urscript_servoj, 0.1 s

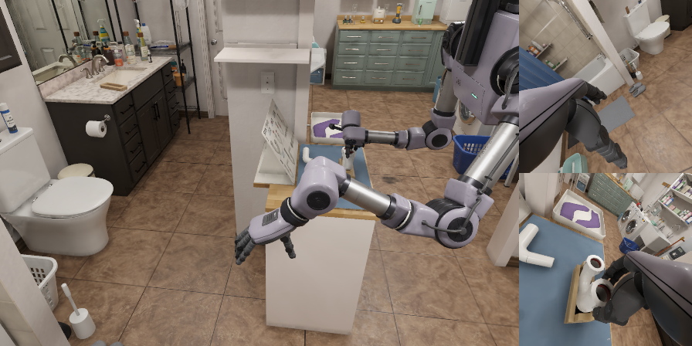R joints -6 3 98 -32 -107 110, 314 -391 160, 1 0 -100, -43 -90 -1, 46, tips 14 16 124, 23 78 125, 5 76 125, -12 42 56, -28 40 51. L joints 25 25 92 25 -79 1, 593 425 331, 0 0 -100, -100 0 0, 96, tips 15 12 123, 26 -105 124, 5 -106 125, -16 -106 122, -40 -102 103. Torso joints 780. Base. Camera 522 996 919, 12 -83 -54, -99 -14 -2
servoj([-0.1040, 0.0489, 1.7159, -0.5506, -1.8622, 1.9233]) # right
rq_move(133) # right
set_thumb([0.014, 0.016, 0.124]) # right
set_index([0.023, 0.078, 0.125]) # right
set_middle([0.005, 0.076, 0.125]) # right
set_ring([-0.012, 0.042, 0.056]) # right
set_little([-0.028, 0.040, 0.051]) # right
servoj([0.4329, 0.4358, 1.6020, 0.4322, -1.3855, 0.0132]) # left
rq_move(0) # left
set_thumb([0.015, 0.012, 0.123]) # left
set_index([0.026, -0.105, 0.124]) # left
set_middle([0.005, -0.106, 0.125]) # left
set_ring([-0.016, -0.106, 0.122]) # left
set_little([-0.040, -0.102, 0.103]) # left
set_torso([0.780])
set_base([0.000, 0.000, 0.0000])

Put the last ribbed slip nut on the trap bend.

servoj([-0.0862, 0.0532, 1.6940, -0.5411, -1.8910, 1.9590]) # right
set_thumb([0.014, 0.015, 0.124]) # right
set_index([0.023, 0.079, 0.125]) # right
set_middle([0.005, 0.077, 0.125]) # right
set_ring([-0.011, 0.041, 0.057]) # right
set_little([-0.027, 0.040, 0.051]) # right
servoj([0.4338, 0.4362, 1.6014, 0.4337, -1.3867, 0.0132]) # left
set_base([0.000, 0.000, -0.0001])
